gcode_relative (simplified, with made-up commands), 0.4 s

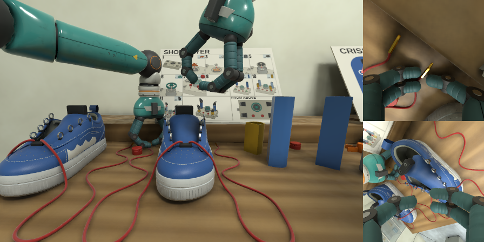R 491 -31 168, 24 35 -91, -63 -66 -42, 18, tips 0 -18 130, 12 17 130, -12 17 130. L 637 91 0, -1 1 -100, 52 -85 -1, 6, tips 0 12 129, 12 -11 131, -12 -11 130. Base. Head 0 10. Camera 187 0 157, 98 0 -17, 0 -100 0

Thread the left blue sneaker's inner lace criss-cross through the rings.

T1 G91 G1 X-0.4 Y0.0 Z0.1 A0.0 B0.0 C0.0 S18.2
T2 G91 G1 X-0.4 Y0.0 Z-0.4 A0.0 B0.0 C0.0 S0.0
T2 M100 (thumb) 0.0 -7.5 0.0
T2 M100 (index) 0.0 9.6 -0.9
T2 M100 (middle) 0.0 6.8 -0.7
